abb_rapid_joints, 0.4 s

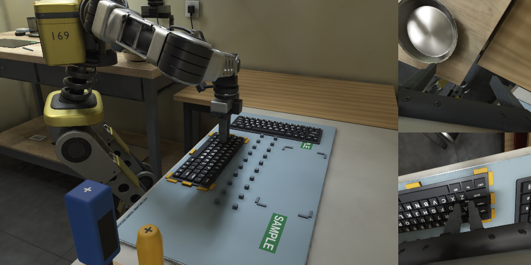R joints 68 70 -91 122 -108 76 97, 339 -278 36, 0 0 -100, 67 74 0, 16. L joints 133 87 -114 135 -75 101 -70, 279 316 236, 0 0 -100, 87 -50 0, 110. Torso joints 372. Base. Camera -3 -1070 452, 29 86 -43, 95 -32 0
T_ROB_R: MoveAbsJ [67.9,69.6,-90.7,122.1,-108.1,76.3,97.1], vmax, fine, tool0;
T_ROB_R: g_MoveTo 15.9;
T_ROB_L: MoveAbsJ [132.6,86.5,-114.3,135.4,-75.1,101.1,-70.0], vmax, fine, tool0;
T_ROB_L: g_MoveTo 110.0;
Set_torso [372.3];
Set_base [0.0,0.0,0.0];

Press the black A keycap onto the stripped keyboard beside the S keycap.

T_ROB_R: MoveAbsJ [69.0,68.2,-91.7,121.5,-108.1,76.3,99.7], vmax, fine, tool0;
T_ROB_R: g_MoveTo 15.0;
T_ROB_L: MoveAbsJ [132.7,86.5,-114.3,135.3,-75.0,101.2,-70.1], vmax, fine, tool0;
Set_base [-0.1,0.0,0.0];
